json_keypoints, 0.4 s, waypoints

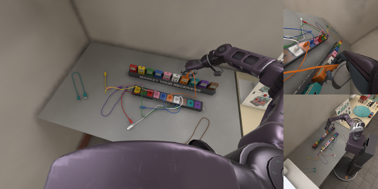R 506 -259 903, 2 4 -100, 21 98 5, 3, tips 16 28 91, 16 48 92, 6 38 52, -8 36 47, -19 35 42. Base. Head 0 63. Camera 114 -3 1433, 45 0 -89, 0 -100 0
{"arm": {"points": [504.2, -264.8, 1022.9, 503.8, -270.7, 902.5, 508.6, -248.3, 903.6], "thumb": [15.6, 27.5, 90.8], "index": [15.7, 48.5, 92.1], "middle": [5.6, 37.8, 52.4], "ring": [-8.1, 36.5, 47.3], "little": [-18.7, 34.6, 42.4]}, "base": [0.0, 0.0, 0.000], "head": [-0.001, 1.099]}

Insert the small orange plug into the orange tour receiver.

{"arm": {"points": [501.3, -266.9, 1022.3, 501.0, -271.2, 901.9, 505.6, -251.7, 902.9], "thumb": [17.6, 48.5, 77.8], "index": [19.2, 30.5, 78.6], "ring": [-8.2, 36.5, 47.3], "little": [-18.5, 34.7, 42.3]}, "base": [0.0, 0.2, 0.000], "head": [0.002, 1.098]}
